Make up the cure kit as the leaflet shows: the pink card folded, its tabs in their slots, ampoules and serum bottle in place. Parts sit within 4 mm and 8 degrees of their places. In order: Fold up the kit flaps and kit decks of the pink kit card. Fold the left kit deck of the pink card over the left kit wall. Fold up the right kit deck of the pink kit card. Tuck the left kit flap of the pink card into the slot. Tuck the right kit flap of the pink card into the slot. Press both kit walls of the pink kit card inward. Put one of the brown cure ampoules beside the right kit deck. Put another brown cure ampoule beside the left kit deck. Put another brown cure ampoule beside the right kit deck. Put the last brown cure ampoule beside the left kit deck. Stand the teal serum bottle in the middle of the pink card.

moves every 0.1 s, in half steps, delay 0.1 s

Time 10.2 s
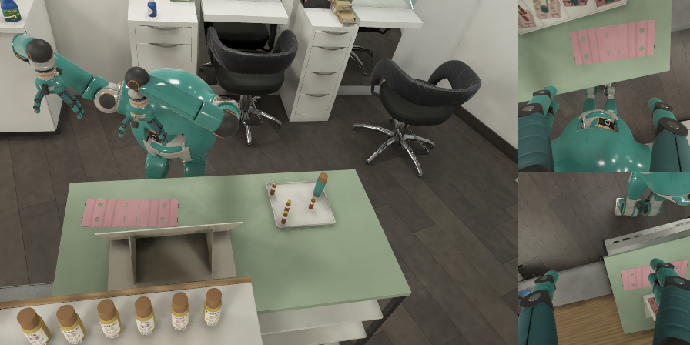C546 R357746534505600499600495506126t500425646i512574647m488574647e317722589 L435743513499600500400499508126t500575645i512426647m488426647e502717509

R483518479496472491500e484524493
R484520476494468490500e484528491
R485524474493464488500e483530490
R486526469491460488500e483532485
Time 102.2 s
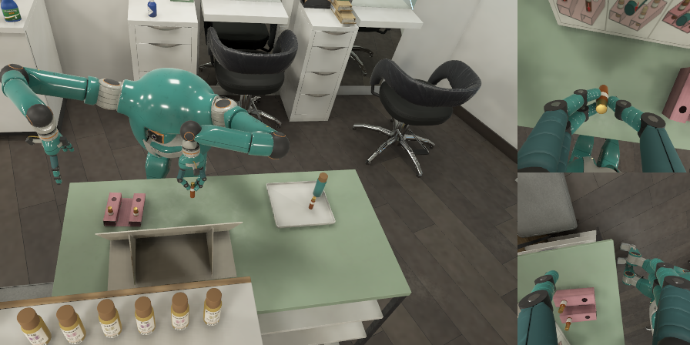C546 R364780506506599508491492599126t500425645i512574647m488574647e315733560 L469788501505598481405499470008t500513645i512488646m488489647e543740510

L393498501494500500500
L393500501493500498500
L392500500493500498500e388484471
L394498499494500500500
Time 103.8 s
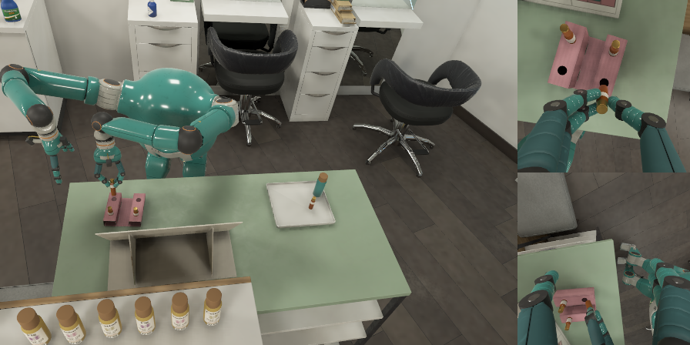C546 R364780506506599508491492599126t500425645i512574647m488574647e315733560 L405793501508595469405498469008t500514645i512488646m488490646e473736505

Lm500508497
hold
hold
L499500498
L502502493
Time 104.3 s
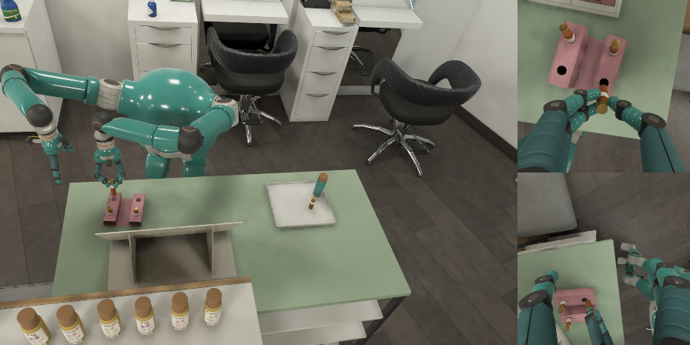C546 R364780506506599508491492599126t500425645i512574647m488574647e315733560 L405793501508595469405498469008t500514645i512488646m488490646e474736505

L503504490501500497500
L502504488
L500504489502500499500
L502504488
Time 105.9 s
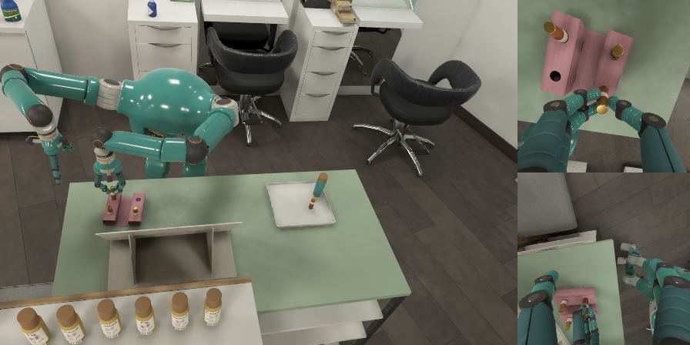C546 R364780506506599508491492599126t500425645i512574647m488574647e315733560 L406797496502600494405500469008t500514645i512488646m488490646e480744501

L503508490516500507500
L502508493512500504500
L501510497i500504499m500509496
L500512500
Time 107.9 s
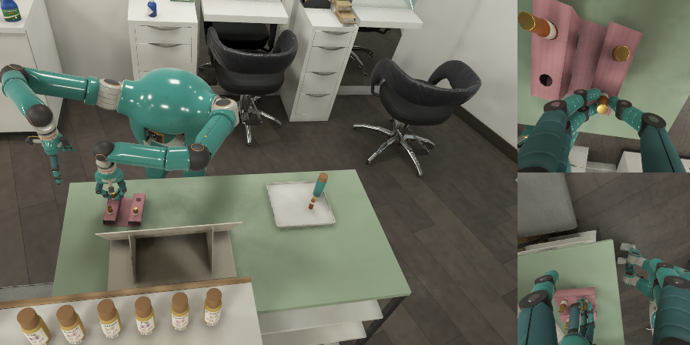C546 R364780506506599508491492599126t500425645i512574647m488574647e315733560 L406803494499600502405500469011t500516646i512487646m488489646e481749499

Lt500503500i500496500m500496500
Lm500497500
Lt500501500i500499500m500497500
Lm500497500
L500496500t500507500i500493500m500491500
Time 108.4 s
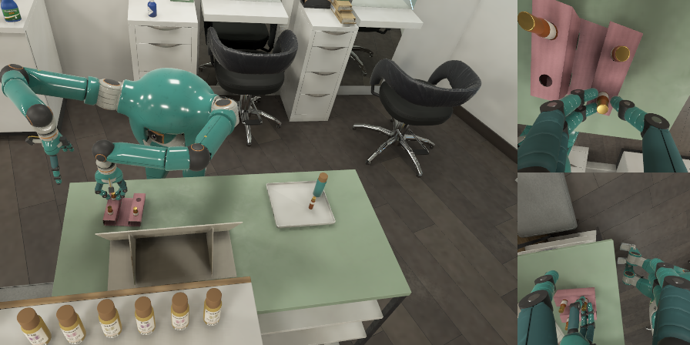C546 R364780506506599508491492599126t500425645i512574647m488574647e315733560 L406803494499600502405500469017t500518646i512484646m488485646e481749499

L500494500
L502480499i500492500m500493500
L502458499t500506499i500493500m500493500
L522450502t500506499i500493500m500493500
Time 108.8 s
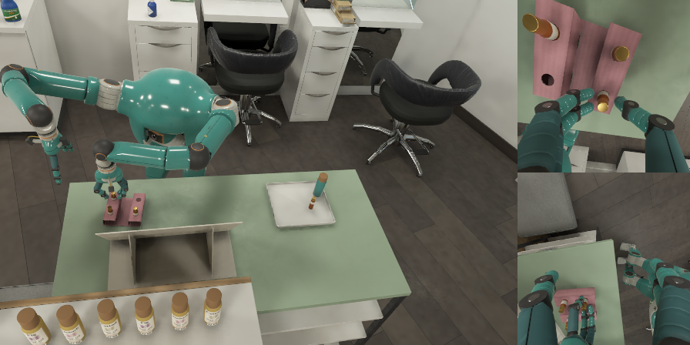C546 R364780506506599508491492599126t500425645i512574647m488574647e315733560 L407798494499600502405499469033t500525646i512476646m488476646e481747500

L558458505t500505500
L586472505
L600486508
L604494508
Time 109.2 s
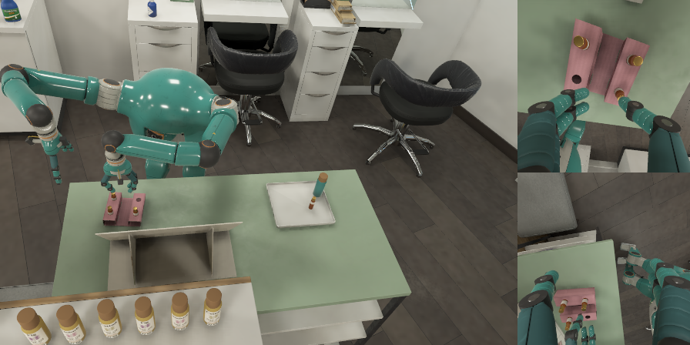C546 R364780506506599508491492599126t500425645i512574647m488574647e315733560 L424791496499600502405499469043t500530646i512471646m488471647e498743498

L604494506
L604494508
L602494509
L602494507t500501500i500499500
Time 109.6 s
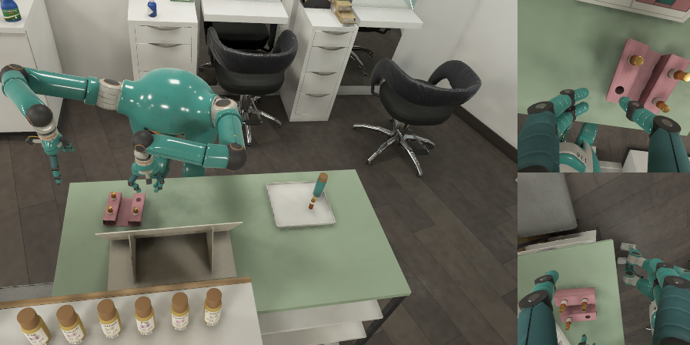C546 R364780506506599508491492599126t500425645i512574647m488574647e315733560 L444790497498600501405499469043t500530646i512471646m488471647e521744500

L602494507e598494535
L604494508
L604494508
L604494508500498500500m500499500
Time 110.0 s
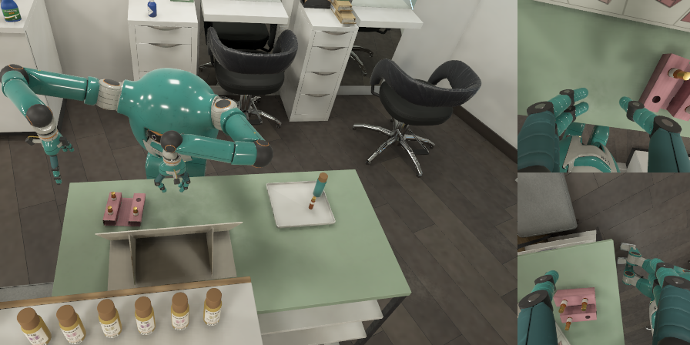C546 R364780506506599508491492599126t500425645i512574647m488574647e315734560 L466789499498600501405499469044t500531646i512470646m488471647e543743509

L604494508
L604496506
L604496506
L602496509e569488589
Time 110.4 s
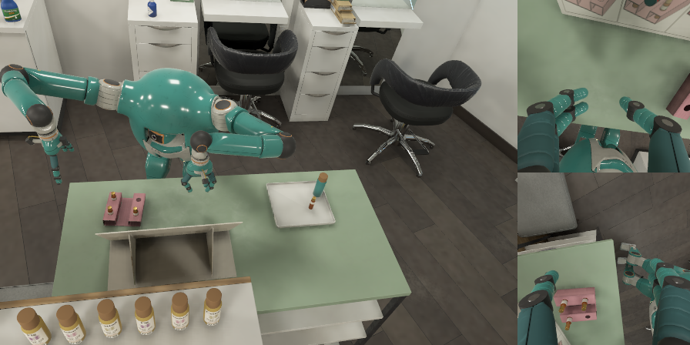C546 R364780506506599508491492599126t500425645i512574647m488574647e315734560 L489788500498600501405498468044t500531646i512470646m488470647e562744526

L604496508
L604496508
L602498509
L602496507
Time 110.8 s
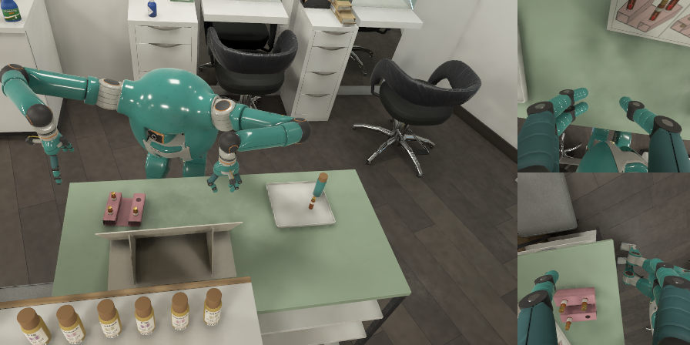C546 R364780506506599508491492599126t500425645i512574647m488574647e315733560 L512787502498600501405498468044t500531646i512470646m488470647e574741547

L604496506
L606498507
L602498509
L602498509e507494566
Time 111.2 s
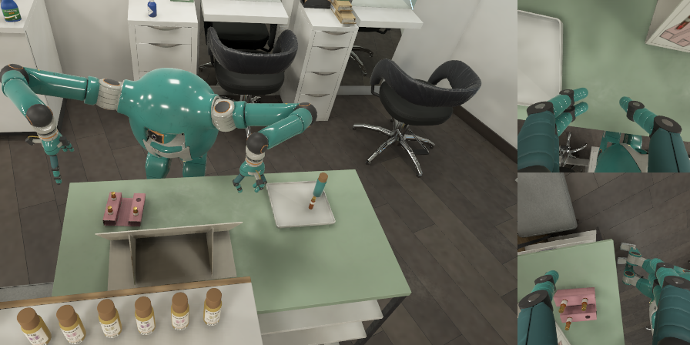C546 R364780506506599508491492599126t500425645i512574647m488574647e315733560 L538786504498600501405498468044t500531646i512470646m488470647e578738566

L604500508
L602500509500498500500
L602500509
L602498509
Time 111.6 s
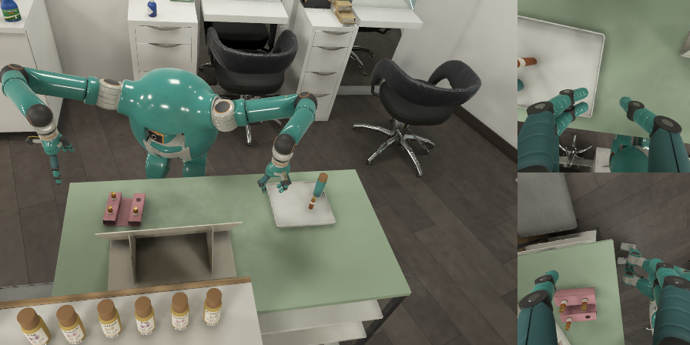C546 R364780506506599508491492599126t500425645i512574647m488574647e315733560 L558786506497600500405498467044t500531646i512470646m488470647e578737578

L604498508e499500520
L604498506e501504513
L602500507e500502506
L594510508e501502502
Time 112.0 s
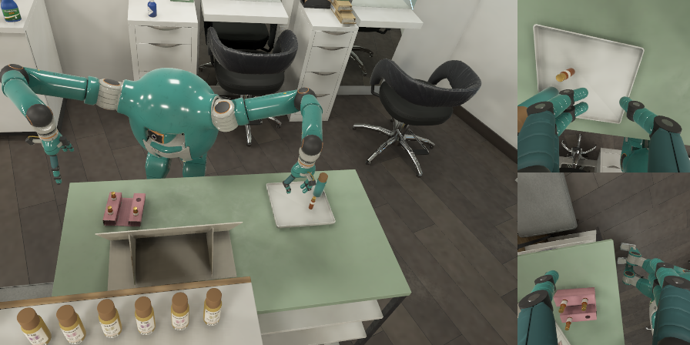C546 R364780506506599508491492599126t500425645i512574647m488574647e315733560 L581786507497600500405497468044t500531646i512470646m488470647e578737581

L580526507
L553532505
L525528503
L507518502
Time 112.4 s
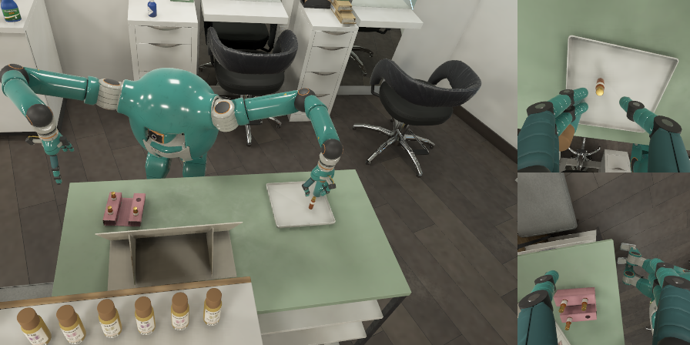C546 R364780506506599508491492599126t500425645i512574647m488574647e315733560 L596791509497600500405497467044t500531646i512470646m488470647e579737581

L500510500
hold
L500502500
hold
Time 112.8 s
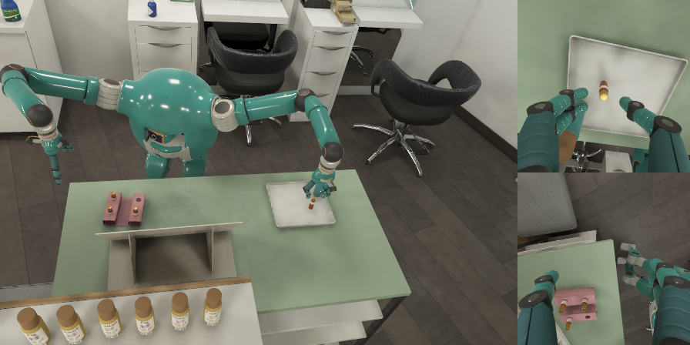C546 R364780506506599508491492599126t500425645i512574647m488574647e315733560 L596793509498600500405498467044t500531646i512470646m488470647e578737581

hold
hold
L500508500
L499520498t500496500i500504500m500504500
L499532498t500495500m500505500
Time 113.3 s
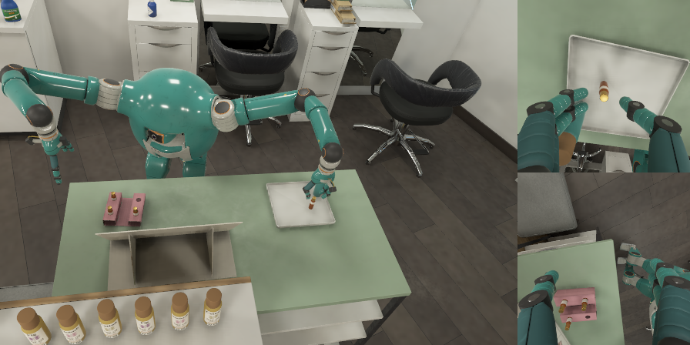C546 R364780506506599508491492599126t500425645i512574647m488574647e315733560 L596796508498600500405498467041t500529646i512472646m488471647e578737581

L499540498t500491500i500508500m500509500
L499534498t500498500i500501500m500501500
L500524500t500494498i500505499m500504499
L500512500t500495500i500504500m500505500
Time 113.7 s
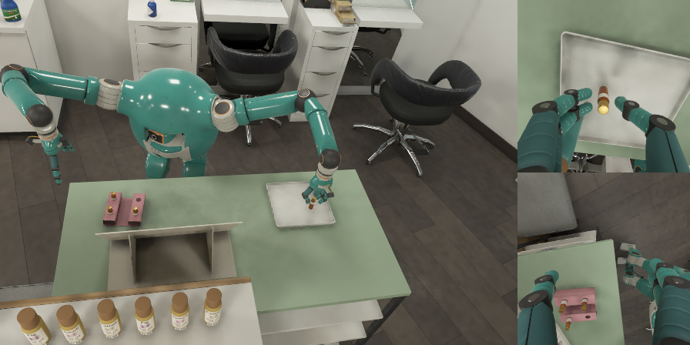C546 R364780506506599508491492599126t500425645i512574647m488574647e315733560 L596803508498600500406498467029t500523645i512477646m488477646e579737580

Lm500504500
Lt500498501i500503501m500504501
Lt500496500i500504500m500504500
L500500500t500495500i500505500m500505500
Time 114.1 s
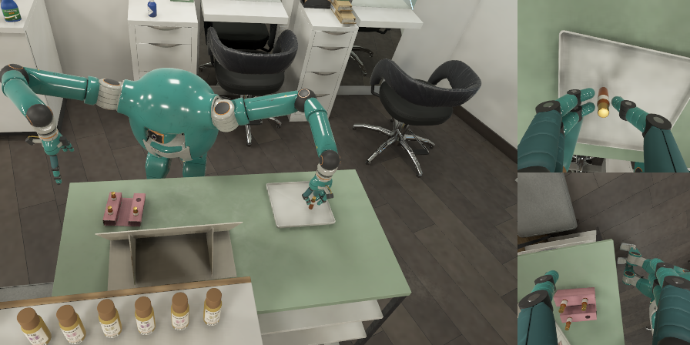C546 R364780506506599508491492599126t500425645i512574647m488574647e315733560 L596803508498600500406498467021t500519645i512480647m488481647e579737580

Lt500495500i500505500m500505500
Lt500495500i500505500m500505500
Lt500495500i500505500m500505500
Lt500501500i500505500m500500499
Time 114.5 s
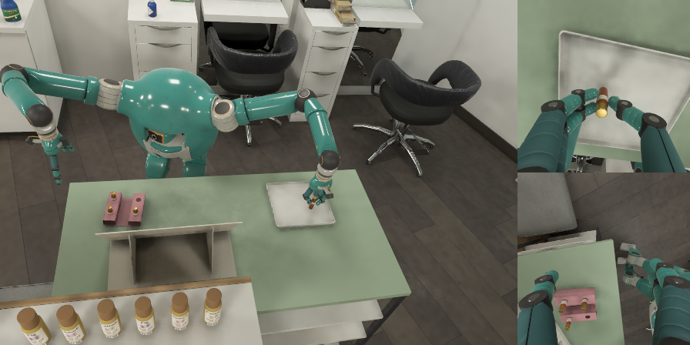C546 R364780506506599508491492599126t500425645i512574647m488574647e315733560 L596803508498600500406498467011t500514646i512487647m488485647e579737580

Li500505500m500500499
L500502500t500501499i500505500
Li500505500
Li500505500
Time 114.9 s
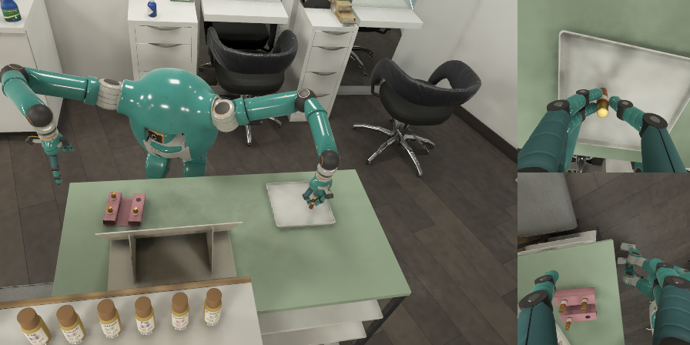C546 R364780506506599508491492599126t500425645i512574647m488574647e315733560 L596803508498600500406498467011t500516646i512491647m488485646e579737580

Lt500497499i500502499m500502500
Lt500493498i500503498m500504499
hold
L500494500t500493497i500504498m500506498
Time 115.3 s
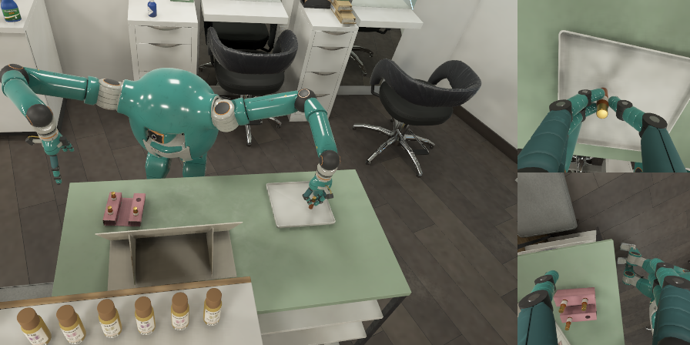C546 R364780506506599508491492599126t500425645i512574647m488574647e315733560 L596803508498600500406498467007t500514645i512494646m488485647e579737580

L500482500t500493497i500505498m500507497
L494464500
L484446498m500508497e500502506
L460444497497498499500t500493497e500502511
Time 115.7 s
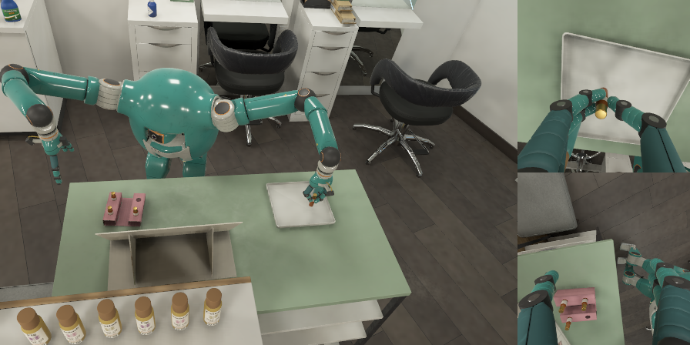C546 R364780506506599508491492599126t500425645i512574647m488574647e315733560 L594796508498600500405498468006t500513645i512495645m488485646e578737581

L428462496495498498500e498498516
L407482498495500498500e498496516
L398492497496500500500i500503499e499500509
L397496496496500500500t500492497i500504499m500509497
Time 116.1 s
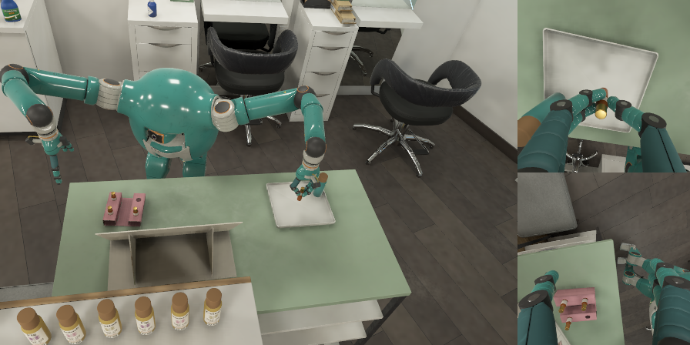C546 R364780506506599508491492599126t500425645i512574647m488574647e315733560 L573790507500600496406499467006t500513645i512495646m488485646e578737584

L395498496496500500500t500490496i500505498m500510496
L395498496494500500500t500492497i500504498m500509497
L397498496494500500500i500503499
L397498496496500500500t500492497i500503499m500510497
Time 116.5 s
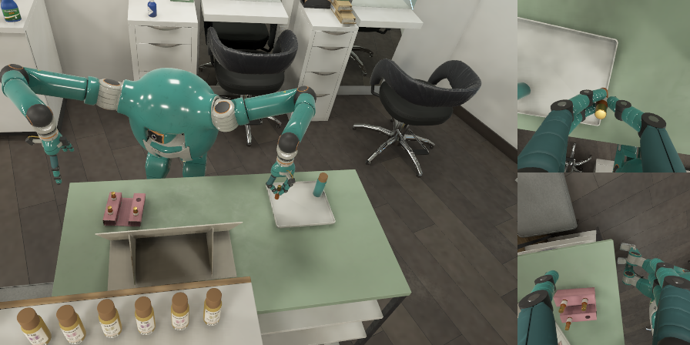C546 R364780506506599508491492599126t500425645i512574647m488574647e315733560 L553790507501600492406498467005t500513644i512496645m488485646e578736581

L397498496496500500500t500490496i500504498m500511496
L398498497494500500500t500494498i500502499m500509497
L396498498493500498500
L395496496495500498500
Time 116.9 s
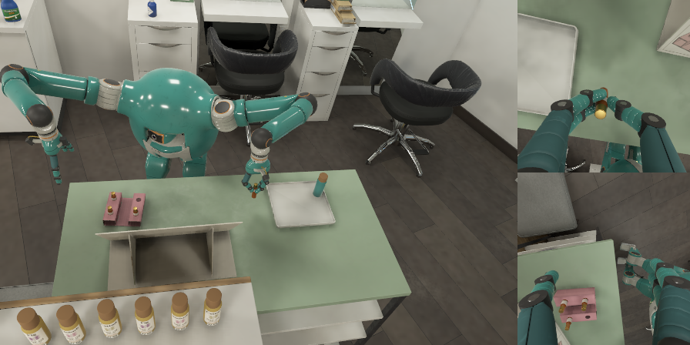C546 R364780506506599508491492599126t500425645i512574647m488574647e315733560 L527789506504599487406499467005t500513645i512496645m488485646e578737568

L397496496496500500500t500493497m500510496
L397498496494500500500
L397498496494500500500e461512386
L395498496496500500500e445504382
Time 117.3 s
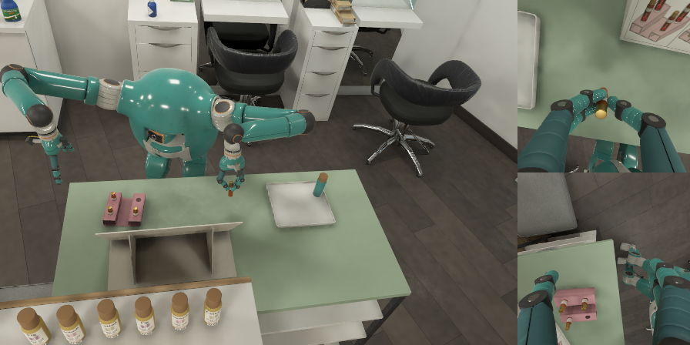C546 R364780506506599508491492599126t500425645i512574647m488574647e315733560 L507789505504599484406498467005t500513645i512496645m488485646e573741544

L395498496496500500500e432506383
L396498498496500500500e419506388
L398498497493500498500e408500399
L396498498493500498500e399496409
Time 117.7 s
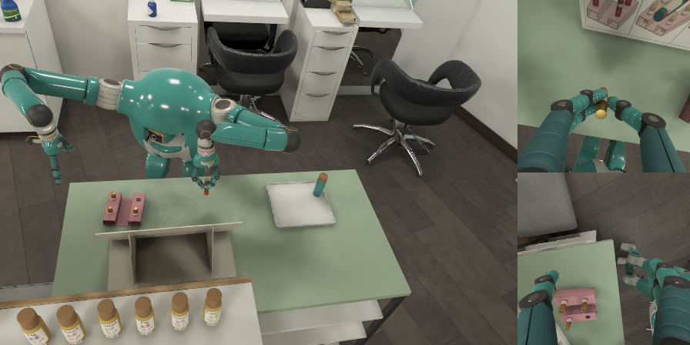C546 R364780506506599508490492599126t500425645i512574647m488574647e315733560 L482788505506598479406499467005t500513645i512496645m488485646e555742519

L396498498496500500500e394496422
L397498496496500500500e393490437
L398500497493500498500i500501500e389474454
L396498498493500498500e391464468
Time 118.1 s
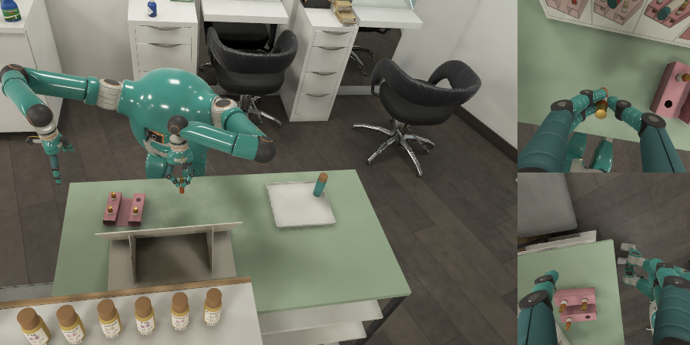C546 R364780506506599508491492599126t500425645i512574647m488574647e315733560 L459788504507597475406499467005t500513645i512495646m488485646e531738505

L398498497494500500500t500491497m500511496e392476476
L398498497494500500500t500492497e391490481
L398498497496500500500t500491496i500503499e392492489
L406506496496500500500t500490495i500504498m500513495e402496496
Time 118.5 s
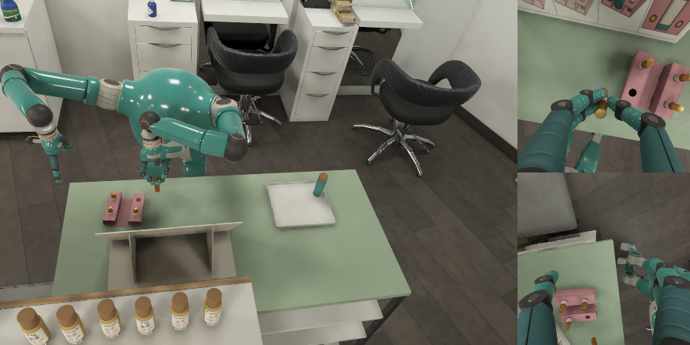C546 R364780506506599508491492599126t500425645i512574647m488574647e315733560 L439787503508596472406499467005t500512645i512495646m488485646e506734501

L420520499494502500500t500489495e418502500
L446526500496502500500m500514495e446508500
L476526499498500501500i500503499e471514498
L493518498t500491497i500501500m500512495
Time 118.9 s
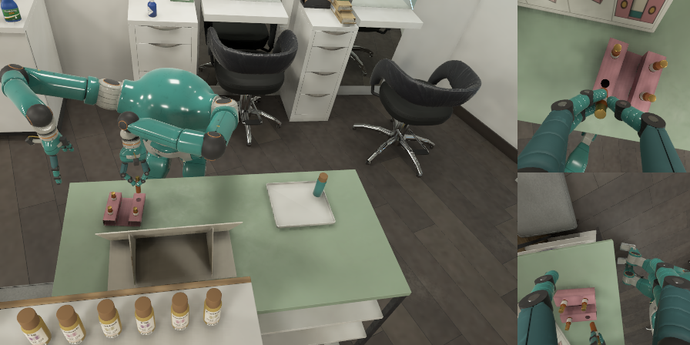C546 R364780506506599508491492599126t500425645i512574647m488574647e315733560 L427792503509595469406499467004t500512644i512496645m488485646e493736500

L500510500t500493498i500500501m500511496
L500504500
Lt500493497i500501500
Li500501499
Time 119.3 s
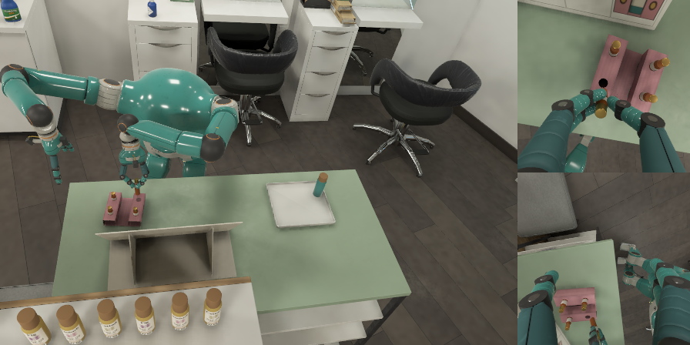C546 R364780506506599508491492599126t500425645i512574647m488574647e315733560 L426793503509595469406498467005t500513645i512496646m488485646e493737500

hold
hold
L501500497
L502502493499500498500
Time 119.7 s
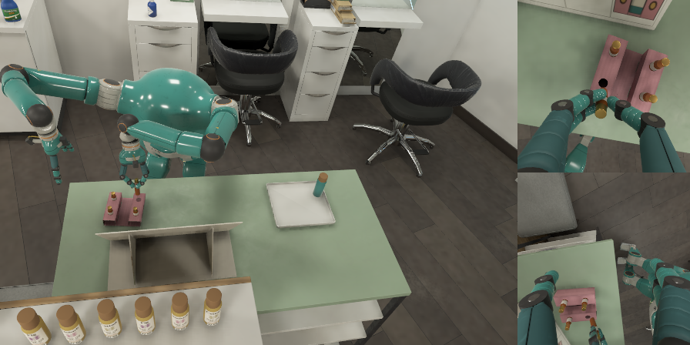C546 R364780506506599508491492599126t500425645i512574647m488574647e315733560 L427793502509595469406498467005t500512645i512496646m488485646e493737500

L503504490
L503504490499500496500
L503502490
L503502490499500498500
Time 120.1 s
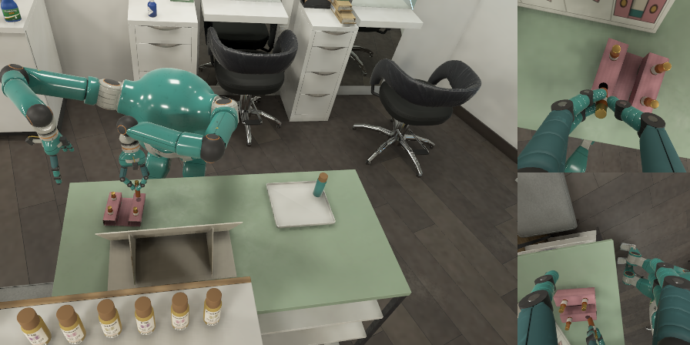C546 R364780506506599508491492599126t500425645i512574647m488574647e315733560 L427794500511594469406500467005t500512645i512496646m488485646e493737500

L502504488499500498500
L502504488
L503504490499500498500
L502504493
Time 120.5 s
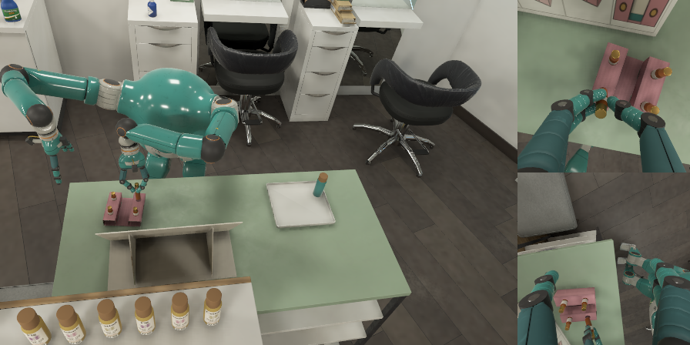C546 R364780506506599508491492599126t500425645i512574647m488574647e315733560 L428795498512594468406501467005t500512645i512496646m488485646e493738500

L501506497
L499508503
L498506507
L498504505507500502500
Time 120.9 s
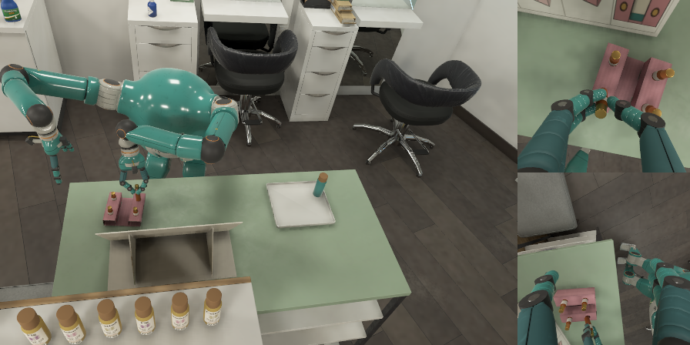C546 R364780506506599508491492599126t500425645i512574647m488574647e315733560 L428796498512594468406501467005t500512645i512496646m488485646e493739500

L500504496517500504500
L504504488522500506500
L506504487523500508500i500500501m500512495
L504506490523500508500
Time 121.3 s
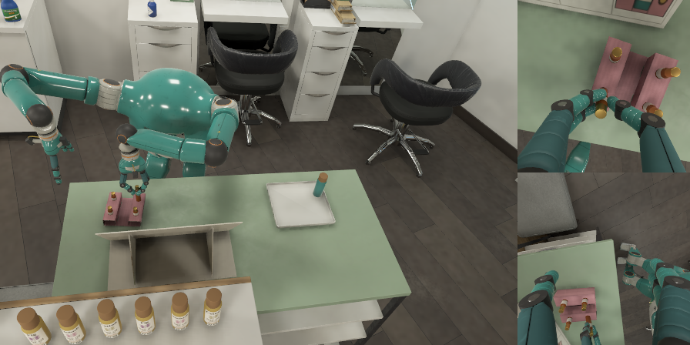C546 R364780506506599508491492599126t500425645i512574647m488574647e315733560 L428797497508598482406502467005t500512645i512495646m488485646e497742498

L503508490520500507500
L503508490517500506500
L503508490516500507500
L502508493513500506500
